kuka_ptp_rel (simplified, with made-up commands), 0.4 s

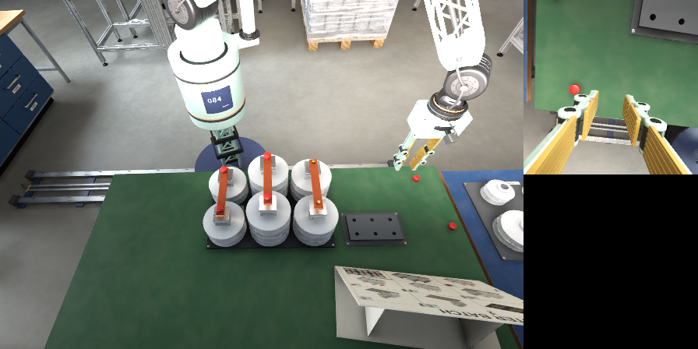R joints -38 55 89 -1 38 59, 710 532 111, -1 -2 -100, -34 -94 2, 42. Torso joints 202. Base. Camera 1078 -78 852, -56 14 -82, 32 94 -6

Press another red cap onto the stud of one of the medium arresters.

PTP_REL {A1 -2.36, A2 5.42, A3 -8.74, A4 0.03, A5 3.31, A6 2.33}
